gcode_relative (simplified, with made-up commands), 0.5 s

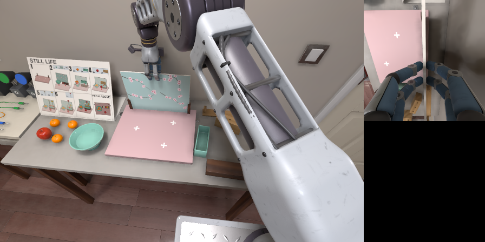R 827 387 243, 1 0 -100, 100 0 1, 3, tips 18 -9 146, 18 10 147, -18 10 146, -18 -9 146. Base. Camera 194 198 703, 64 7 -77, 10 -99 0

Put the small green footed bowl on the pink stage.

G91 G1 X0.0 Y0.0 Z0.0 A0.0 B0.0 C0.0 S21.8
M100 (thumb) 0.0 -10.8 1.3
M100 (index) 0.0 9.4 0.0
M100 (middle) 0.0 9.3 0.0
M100 (ring) 0.0 -10.2 0.0
